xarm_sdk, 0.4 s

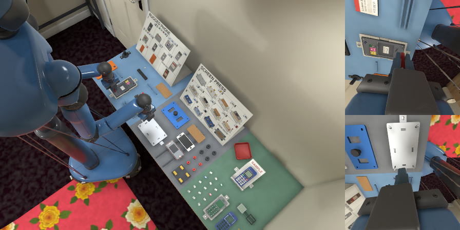R 368 -270 138, 0 0 -100, -99 -15 1, 0. L 321 41 102, 0 0 -100, -100 -1 0, 13. Base. Camera 151 -775 1407, 25 31 -92, 79 -62 0
right.set_servo_cartesian([367.5, -270.0, 137.6, 179.7, -0.2, -81.2])
right.set_gripper_position(0)
left.set_servo_cartesian([320.5, 41.3, 102.1, 179.9, -0.1, -89.3])
left.set_gripper_position(119)
base.move(0.0, 0.0, 0.0)

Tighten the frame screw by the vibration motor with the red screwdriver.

right.set_servo_cartesian([367.6, -270.0, 137.5, 179.7, -0.2, -81.2])
right.set_gripper_position(3)
left.set_servo_cartesian([320.8, 42.0, 102.4, 179.9, 0.2, -37.1])
left.set_gripper_position(4)
base.move(0.0, -0.1, 0.0)
